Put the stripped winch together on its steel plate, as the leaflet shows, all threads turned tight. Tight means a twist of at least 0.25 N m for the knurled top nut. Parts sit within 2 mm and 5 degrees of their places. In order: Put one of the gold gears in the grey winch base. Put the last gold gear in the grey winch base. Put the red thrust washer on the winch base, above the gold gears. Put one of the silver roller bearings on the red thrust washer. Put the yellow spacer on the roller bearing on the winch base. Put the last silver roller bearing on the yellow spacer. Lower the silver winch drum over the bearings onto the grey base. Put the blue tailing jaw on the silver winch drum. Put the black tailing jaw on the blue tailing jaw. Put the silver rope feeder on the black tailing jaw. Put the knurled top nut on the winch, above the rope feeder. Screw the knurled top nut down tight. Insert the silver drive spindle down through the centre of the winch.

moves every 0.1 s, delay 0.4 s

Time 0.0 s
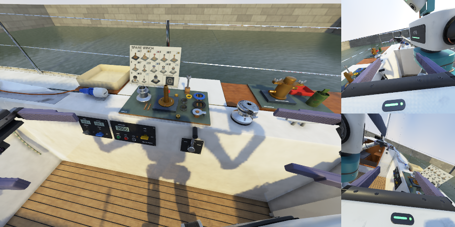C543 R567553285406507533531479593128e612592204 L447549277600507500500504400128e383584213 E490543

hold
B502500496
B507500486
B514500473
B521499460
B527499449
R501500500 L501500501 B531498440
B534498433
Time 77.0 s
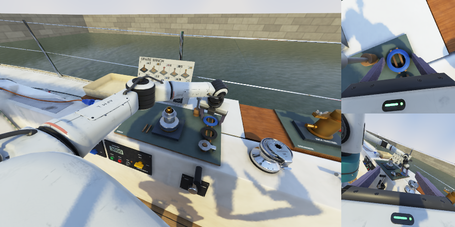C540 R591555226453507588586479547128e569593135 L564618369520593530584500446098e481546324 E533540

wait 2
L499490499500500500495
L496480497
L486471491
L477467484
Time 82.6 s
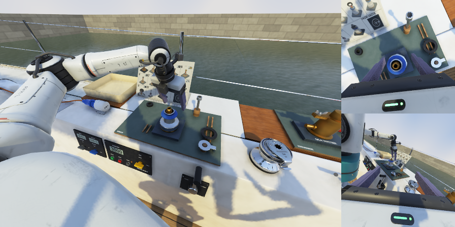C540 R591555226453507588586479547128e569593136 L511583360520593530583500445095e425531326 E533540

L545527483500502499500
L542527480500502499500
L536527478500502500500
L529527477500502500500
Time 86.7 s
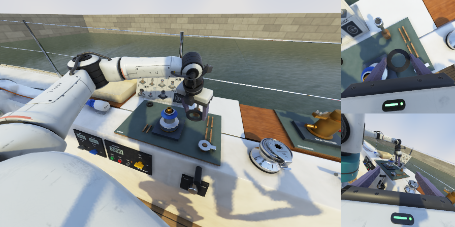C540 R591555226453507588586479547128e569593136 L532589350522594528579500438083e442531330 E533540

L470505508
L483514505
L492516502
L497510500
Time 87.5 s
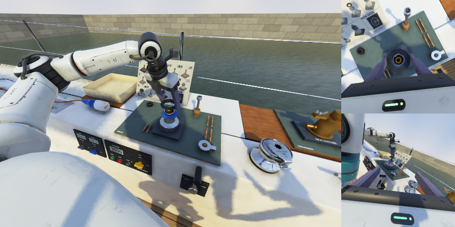C540 R591555226453507588586479547128e569593136 L503581357521594527579500438083e417531323 E533540

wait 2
L500504500
L500509500500499500500e498499499
L500511500
L500511500
L500512500
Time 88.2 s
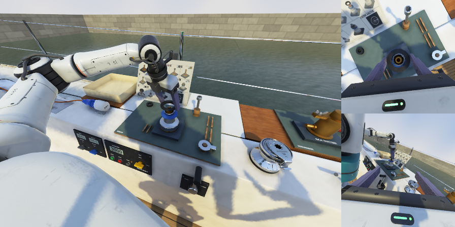C540 R591555226453507588586479547128e569593136 L503582357521594527579500439083e417532323 E533540

L500512500
L500510500
L500509500
hold
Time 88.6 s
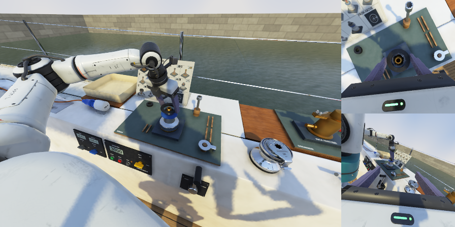C540 R591555226453507588586479547128e569593135 L503586357521594528579500439083e416532323 E533540

hold
L500501499
hold
L500501500500500500512
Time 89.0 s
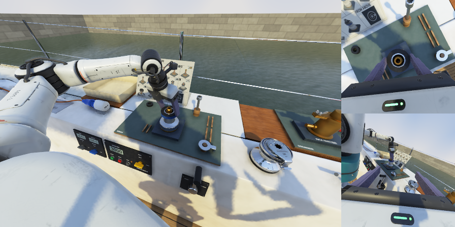C540 R591555226453507588586479547128e569593136 L503591358521594528579500439083e416534322 E533540

hold
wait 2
L500501500
hold
hold
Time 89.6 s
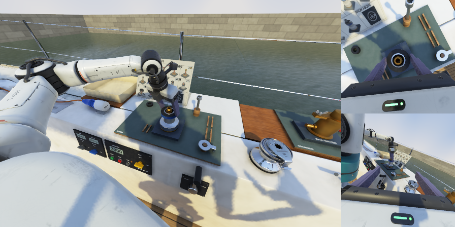C540 R591555226453507588586479547128e569593136 L503591357521594528579500439083e416534323 E533540

hold
L501490499
L503479498
L509472493500503500500
L516471486500506500500
L527480477499509500500
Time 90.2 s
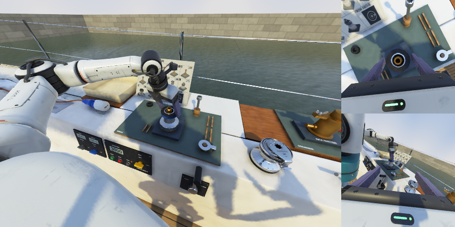C540 R591555226453507588586479547128e569593135 L503591357521594528579500439095e416534322 E533540

L535492471499512500500
L539503468500513500500e528495509
L540511467500514500475e530495508
L539517467500514500500e531502508
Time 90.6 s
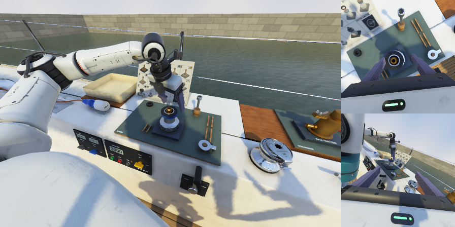C540 R591555226453507588586479547128e569593136 L509579353523594527576500434095e419530324 E533540

L538522468499514500500e533506507
L536526470499514500500
L532530473500513500500
L525535478500513499500
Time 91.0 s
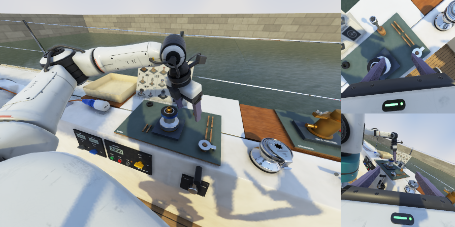C540 R591555226453507588586479547128e569593135 L524580340527594522563500422095e432527328 E533540

L517538485500512499500
L509531493500507500500
L504520497500503500500
L500510499
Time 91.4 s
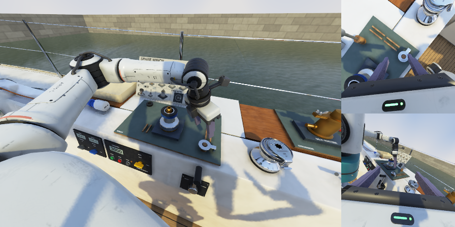C540 R591554226453507588586479547128e569593135 L541593326530594515543500410070e446531330 E533540

hold
hold
hold
hold
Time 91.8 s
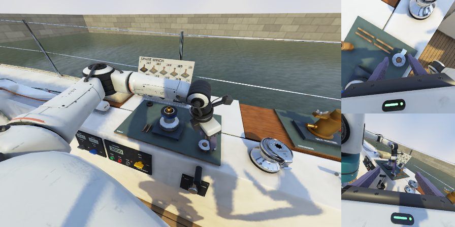C540 R591554226453507588586479547128e569593135 L545604323531594512534501406070e450538331 E533540

L500507500
L500514500500501499500
L500515500
L500511500
L500506500
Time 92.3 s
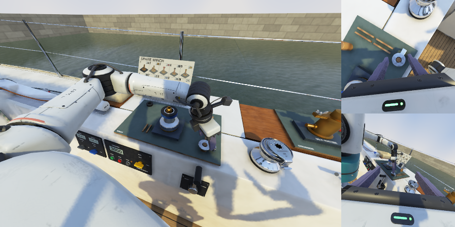C540 R591554226453507588586479547128e570593135 L545605322531594512534500406070e450538331 E533540

hold
hold
L500500500500500500481
hold
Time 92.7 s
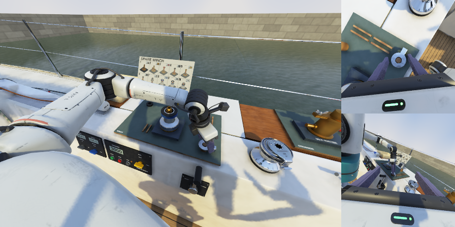C540 R591554226453507588586479547128e570593135 L545611322532594511533500406070e450541331 E533540

hold
hold
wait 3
L501500500500500500496
hold
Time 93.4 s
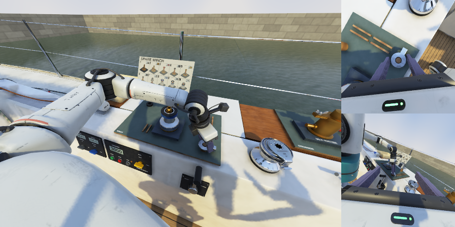C540 R591554226453507588586479547128e570593135 L545611322532594511533500406061e450542331 E533540

hold
L501491500
L500480500
L497469503500500500500
L492464506e490481500
Re499500501 L484462513e482480499
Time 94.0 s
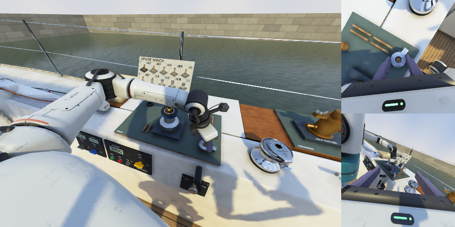C540 R591554226453507588586479547128e570593135 L545611322532594511533500406054e450542331 E533540

L477464520e474483497
L472468523
L470468525
L469471526
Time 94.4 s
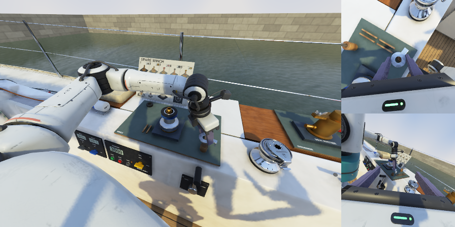C540 R591556226453507588586479547128e569594136 L542599324532594511533500406054e448538331 E533540

L469472527
L468474527
L467476527
L467481529
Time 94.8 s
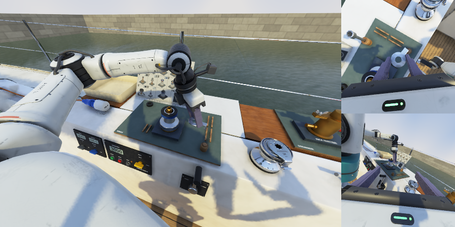C540 R591555226453507588586479547128e569593136 L529583335532594511533500406054e435530329 E533540

L468488528
L473500523
L480510517
L489515510
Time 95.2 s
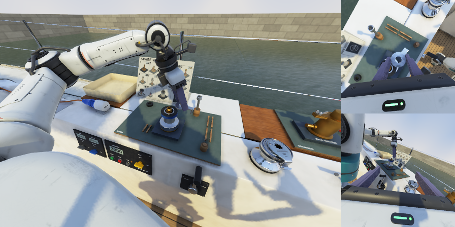C540 R591555226453507588586479547128e569593136 L515572347532594511533500406054e424529325 E533540

L496514504
L499509500
hold
hold
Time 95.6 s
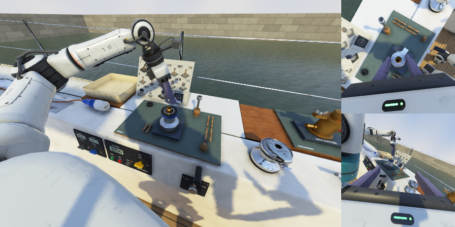C540 R591555226453507588586479547128e569593136 L504573356532594511533500406054e416530322 E533540

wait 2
L500501500500498500500
L500502500500496500500
L499502500500495500500
L499501500500495500500
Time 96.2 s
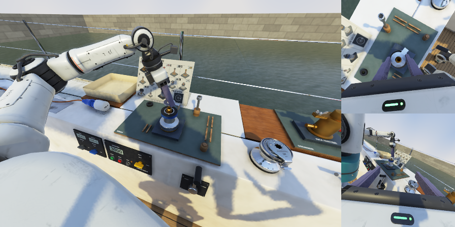C540 R591555226453507588586479547128e569593136 L504576357532594511533500406054e415532322 E533540

L499501500500496500500e499496499
L499502500500496500500
L500503500500496499500
L500505500500496500500
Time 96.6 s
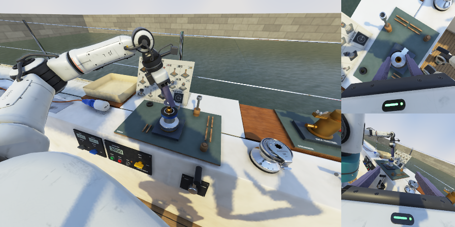C540 R591555226453507588586479547128e569593136 L504577357531594513538500407054e415532322 E533540

L499508500
L500511499
L500513500
L500514500
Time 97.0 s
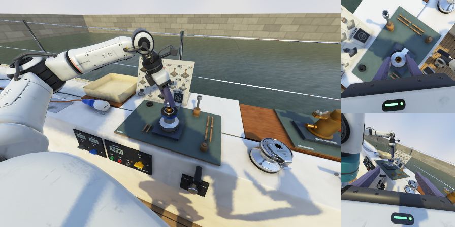C540 R591555226453507588586479547128e569593136 L503578357530594515543500410054e414531321 E533540

L500514500
L500512499
L500507500
hold
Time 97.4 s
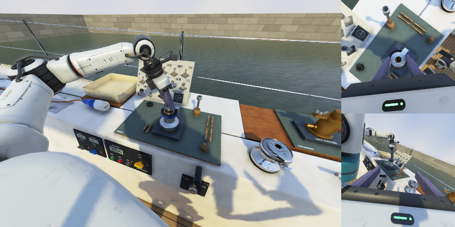C540 R591555226453507588586479547128e569593136 L503583357530594515546500411054e414533321 E533540

hold
hold
L500501500500500500514
hold
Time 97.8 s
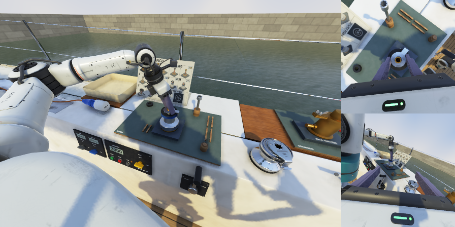C540 R591555226453507588586479547128e569593136 L503587357530594515545500411054e413534321 E533540

hold
hold
hold
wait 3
L499490501
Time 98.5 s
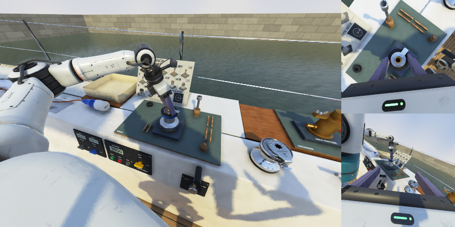C540 R591555226453507588586479547128e569593136 L503588357530594515545500411066e413534321 E533540

L498480503500499500500
L494476510500497500500
L490477517500495500500
L485486525500491500500
L481497531500486500500
L478508534501483500500
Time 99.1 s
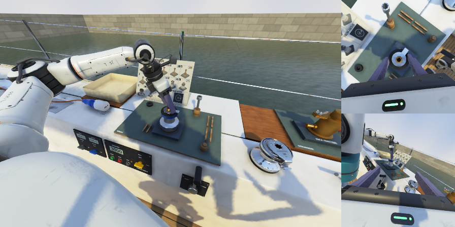C540 R591555226453507588586479547128e569593136 L503585357530594515546500411068e413533321 E533540

L478516535501483500496
L478520535501482499500
L478522534501482500500e500501500
L479523533501482500500e503502502
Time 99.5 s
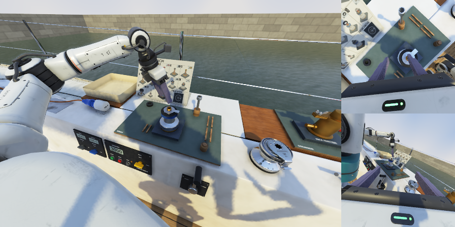C540 R591555226453507588586479547128e569593136 L496577368528594519558500419068e413532321 E533540

L480523532501482500500
L479525531501482500500
L479524531501482500500
L479524532501482500500
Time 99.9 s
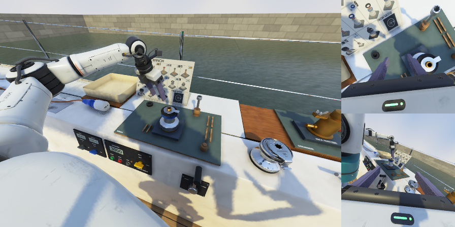C540 R591555226453507588586479547128e569593136 L487586383522594526578500437064e413533321 E533540

L480524532501482500500
L481524529501483500500
L483522525501485500500
L488518518501490500500
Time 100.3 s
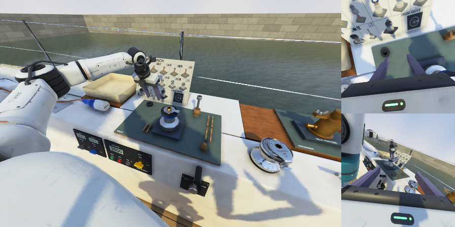C540 R591554226453507588586479547128e570593136 L477596397514594532592500461064e415536322 E533540

L494514510501496500500
L498507504
hold
hold
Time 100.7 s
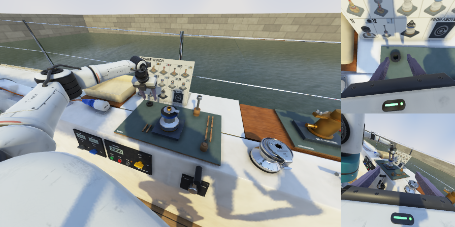C540 R591554226453507588586479547128e570593136 L469607410505594535599500486064e422540325 E533540

hold
hold
L500505500
L500510500
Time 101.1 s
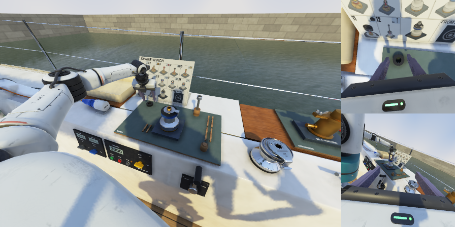C540 R591554226453507588586479547128e570593136 L467611413504593535599500490064e424541326 E533540

L500514500
L500514500
L500511500
L500507500
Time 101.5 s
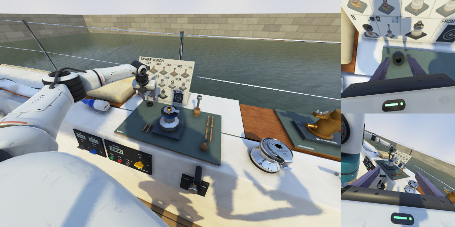C540 R591554226453507588586479547128e570593136 L467612413504593536599500490064e424541326 E533540

hold
L500501500
L500500500500500500479
hold
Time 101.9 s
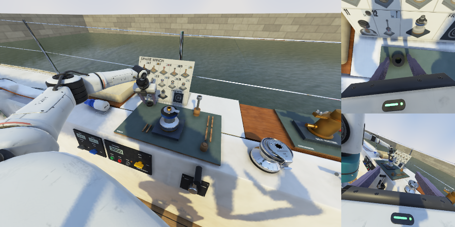C540 R591554226453507588586479547128e570593136 L467617413504593536599500490064e424544326 E533540

hold
hold
hold
hold
L501500500500500500495
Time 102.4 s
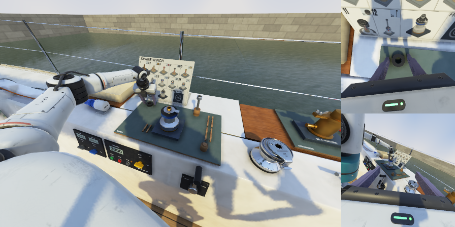C540 R591554226453507588586479547128e570593136 L467618413504593536599500490064e424544326 E533540

hold
L500500500
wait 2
L500491499
L502481496
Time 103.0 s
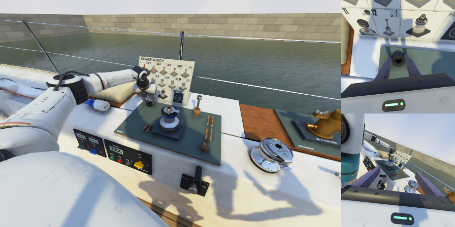C540 R591554226453507588586479547128e570593136 L467618413504593536599500490046e424544326 E533540

L508473488500501500500
L513468479500502500500
L518467472500504500500e486486496
L521469468500507500500e489485495
L523472465499508500500
